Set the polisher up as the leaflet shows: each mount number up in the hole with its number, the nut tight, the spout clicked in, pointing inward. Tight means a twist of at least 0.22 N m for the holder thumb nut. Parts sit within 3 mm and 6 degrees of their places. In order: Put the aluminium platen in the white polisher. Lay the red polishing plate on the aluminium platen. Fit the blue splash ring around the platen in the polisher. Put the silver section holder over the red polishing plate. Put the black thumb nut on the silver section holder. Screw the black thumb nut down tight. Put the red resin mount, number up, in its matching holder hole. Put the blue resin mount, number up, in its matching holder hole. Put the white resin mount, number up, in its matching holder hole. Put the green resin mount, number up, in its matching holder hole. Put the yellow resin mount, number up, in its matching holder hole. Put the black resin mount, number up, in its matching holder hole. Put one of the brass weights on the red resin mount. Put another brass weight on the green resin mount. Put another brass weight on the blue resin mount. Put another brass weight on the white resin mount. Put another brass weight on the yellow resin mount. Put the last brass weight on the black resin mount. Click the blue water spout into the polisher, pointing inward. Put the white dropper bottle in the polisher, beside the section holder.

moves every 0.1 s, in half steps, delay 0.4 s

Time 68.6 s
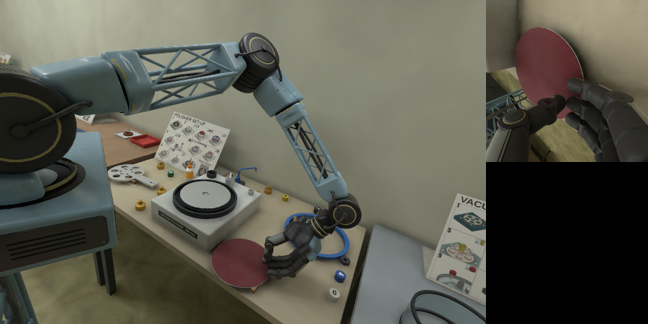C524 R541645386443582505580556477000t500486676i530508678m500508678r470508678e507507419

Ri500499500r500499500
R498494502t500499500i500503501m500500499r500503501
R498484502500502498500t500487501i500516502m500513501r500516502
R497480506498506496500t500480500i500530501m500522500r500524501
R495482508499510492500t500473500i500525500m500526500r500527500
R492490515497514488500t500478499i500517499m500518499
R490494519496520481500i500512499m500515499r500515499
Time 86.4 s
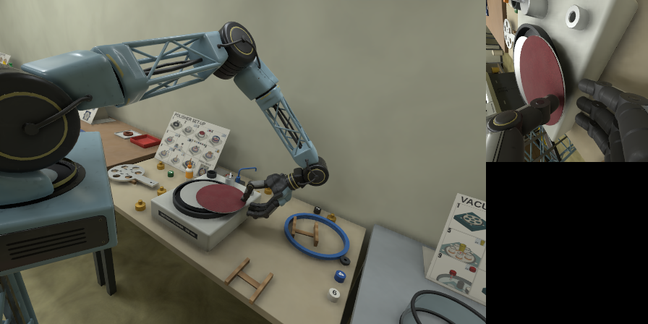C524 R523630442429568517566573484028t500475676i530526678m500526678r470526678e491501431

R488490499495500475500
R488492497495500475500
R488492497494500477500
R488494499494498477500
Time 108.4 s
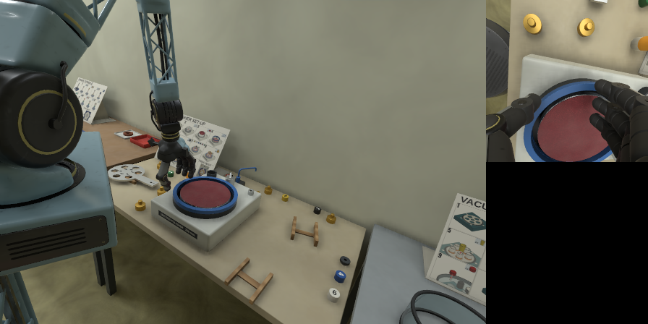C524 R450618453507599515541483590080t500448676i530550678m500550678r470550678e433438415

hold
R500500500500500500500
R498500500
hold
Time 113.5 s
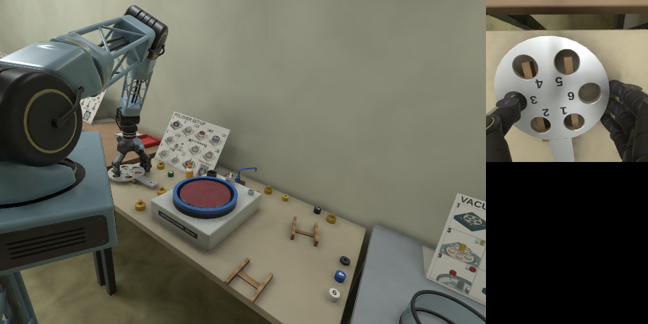C524 R378651517500600499560501580122t500426676i530569678m500571679r470568678e424497453

Rr500496500
Rr500496500
Rm500501500r500495500
Rt500507500i500498500m500499500r500499500
Rt500517501i500493500m500494500r500494500
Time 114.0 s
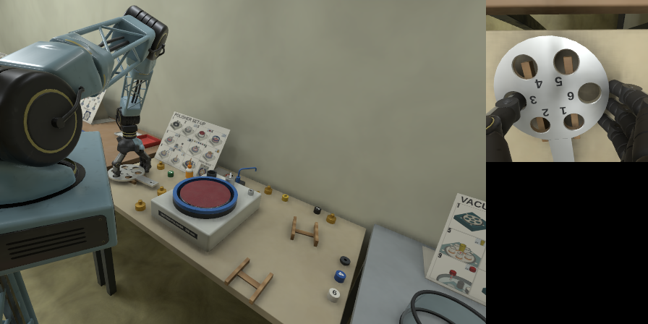C524 R378651517500600499560501580123t500424676i530569678m500570678r470562678e424497453

Rt500526501i500488501m500489501r500489500
Rt500527501i500487501m500487501r500487500
Rt500527500i500485501m500486501r500484500
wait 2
Ri500485501m500486501
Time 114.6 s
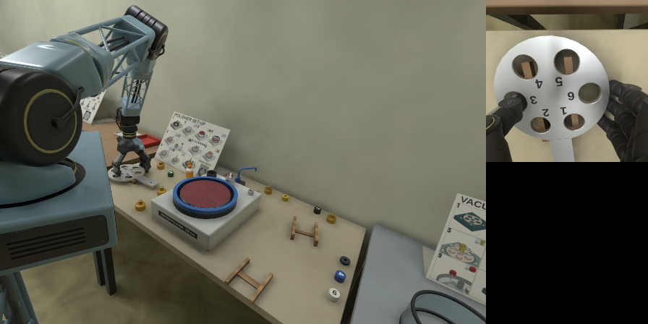C524 R378651517500600499560501580116t500430676i530567678m500569678r470560678e424497453

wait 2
R502486500
R502472500
R502454500500496500500
R504440496500492500500
R519436488500482500500e526450481
R537442476498474500500e541450478
R567452461498468500500e559448474
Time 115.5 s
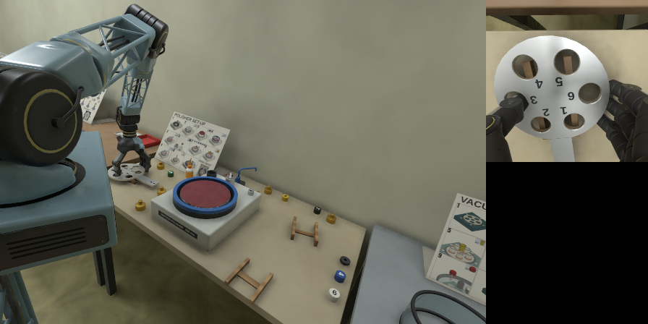C524 R379649517500600499560501580116t500430676i530567678m500569678r470560678e425496453

R586462451498464500500e574448470
R597468440498462500500e582452465
R597472440498462500500e583456463
R599472440498464500500e583458459
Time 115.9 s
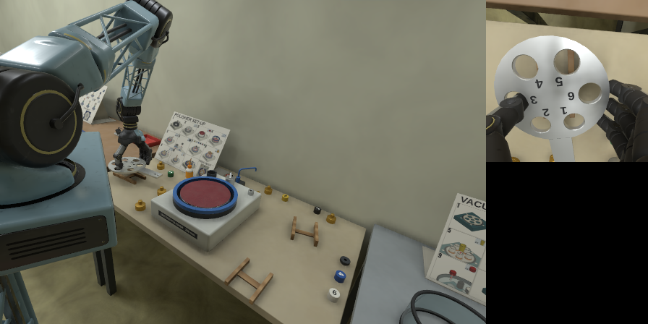C524 R383637514500600500548500588116t500430676i530567678m500569678r470560678e433484448

R599472440498464500500e581462457
R601472441496464500500e580464452
R601472441496464500500e578466450
R599472440498464500500e578468446
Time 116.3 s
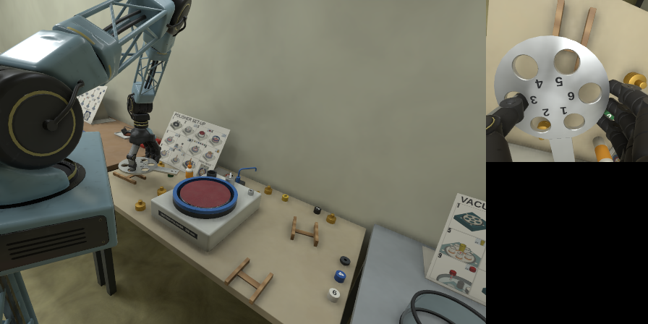C524 R402631503500600500523500597116t500430676i530567678m500569678r470560678e449474440

R599474440498464500500e577470442
R599474440498464500500e573472440
R599472442498464500500
R599472440498462498500
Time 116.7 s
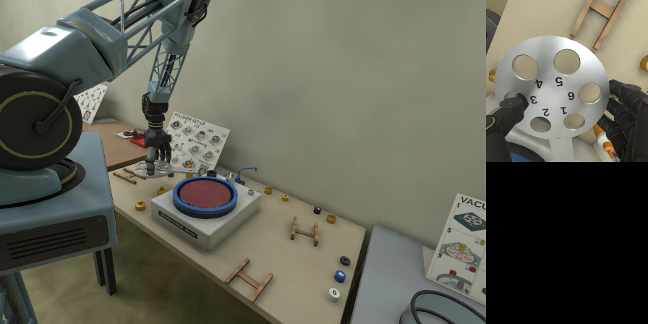C524 R420627493500600500501500600116t500430676i530567678m500569678r470560678e461468432

R595474442498464498500
R573480454498474500500e548484447
R550484469498482500500e537492460
R536488480498486498500e542504466
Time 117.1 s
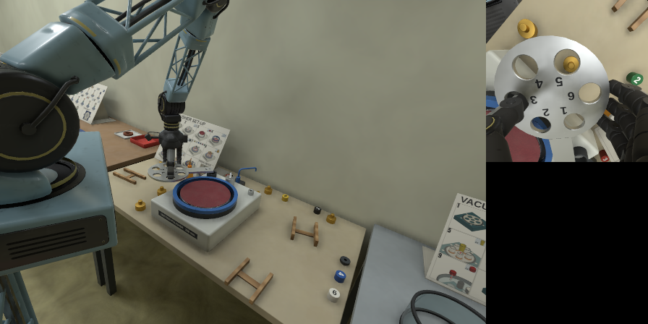C524 R440622481500600500475500597116t500430676i530567678m500569678r470560678e477461420

R534490480498488498500e567526457
R535492478498488500500e592548446
R530492479500488500500e595558444
R522494486500492500500e577554454
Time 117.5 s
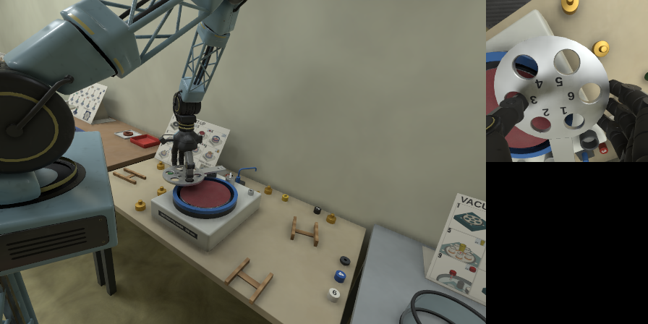C524 R455618472500600500456500590116t500430676i530567678m500569678r470560678e488458408

R515494492500494500500e558546466
R511496493500496500500e552548469
R511498491500494500500e558560466
R509500489e565576461
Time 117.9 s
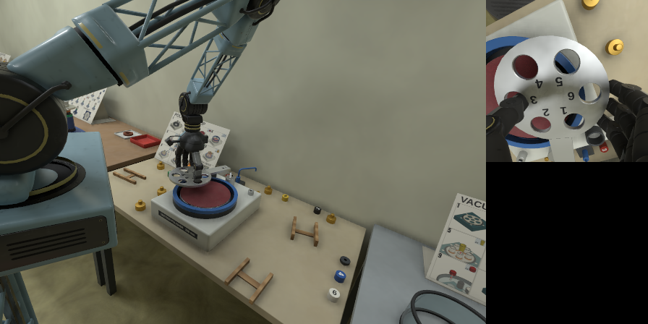C524 R463616467501600500447500585116t500430676i530567678m500569678r470560678e508468395

R513496491500496500500e565584457
R511494493500496498500e563598459
R505496494500494498500e558610464
R503500494e552622467
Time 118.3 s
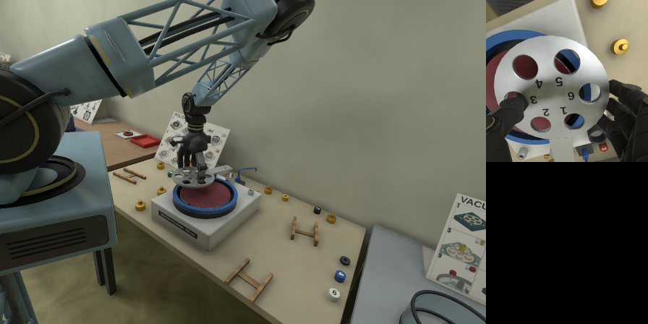C524 R465616466501600500444500583116t500430676i530567678m500569678r470560678e517476390

R506498497e544616467
R506496499e527576477
hold
hold
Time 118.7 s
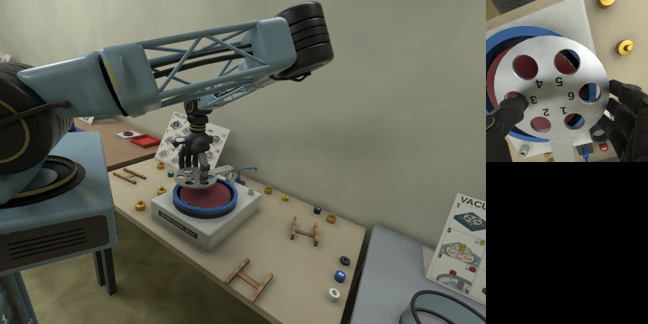C524 R467615465501600500441500581116t500430676i530567678m500569678r470560678e532502380

hold
hold
R500484496500504498500
R499472492500508498500
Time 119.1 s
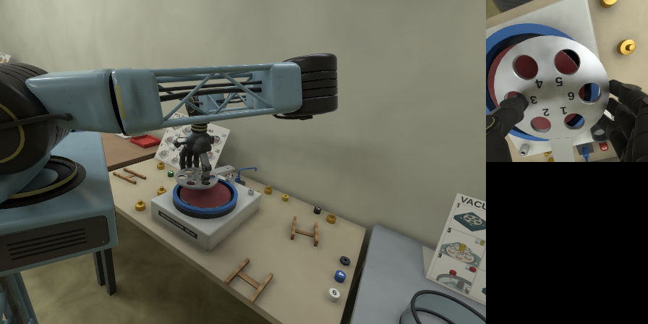C524 R468615464500600500441500581116t500430676i530567678m500569678r470560678e536512377

R498454486500514500500
R498444482500518500500
R498432482500522500500
R496426479500522500500e499458474
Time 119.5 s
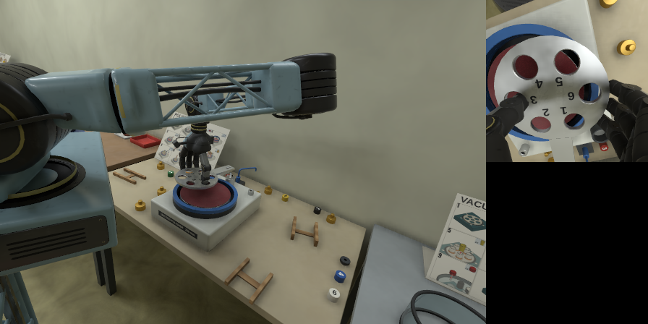C524 R468614464501600500442500582116t500430676i530567678m500569678r470560678e536510376

R496428479500522500500
R498438482498518500500
R498454486498514500500
R497468492498510500500
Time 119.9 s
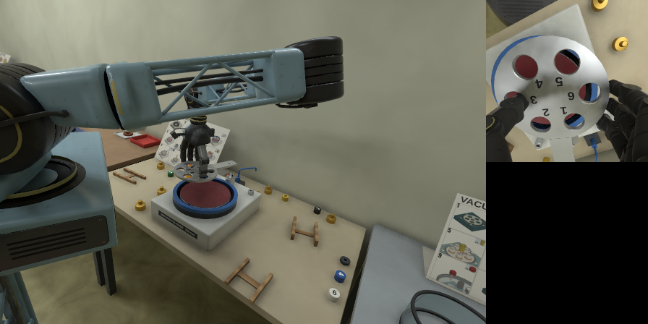C524 R468604461501600500451500587116t500430676i530567678m500569678r470560678e536504373

R498482496
hold
R500496500
hold
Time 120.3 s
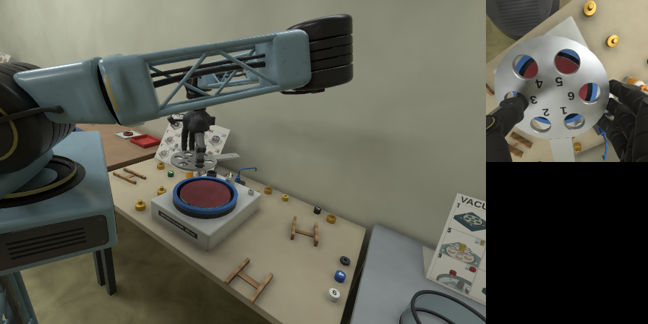C524 R467592457501600500463500593116t500430676i530567678m500569678r470560678e535496368

hold
hold
R502500502
R503504506502502498500
